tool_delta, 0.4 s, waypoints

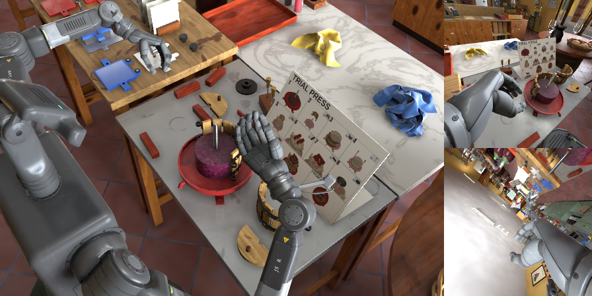R 76 680 633, -29 -83 47, -36 55 75, 30, tips 15 24 124, 21 69 125, 4 69 125, -12 70 122, -28 72 109. L -206 884 1044, 24 74 -62, -94 1 -35, 20, tips 15 -29 125, 21 -64 125, 4 -64 126, -12 -64 122, -28 -67 110. Base. Camera 1185, 0 78 63, 100 0 0

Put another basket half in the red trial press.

R510511474524536530501t500500500i500500500m500499500r500500500l500500500 L500499500500500500501t500501500m500500500r500500500l500500500
